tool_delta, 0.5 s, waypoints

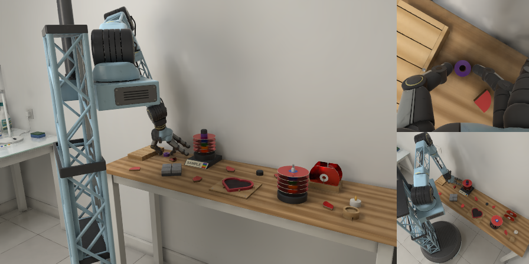R -199 577 1784, 8 91 42, 99 -3 -13, 41, tips 0 -33 176, 30 122 159, 0 31 178, -30 121 160. Camera 1403, -1 25 97, 100 3 0

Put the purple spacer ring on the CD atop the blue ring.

R500500500500500500476t500508499m500488498r500501499
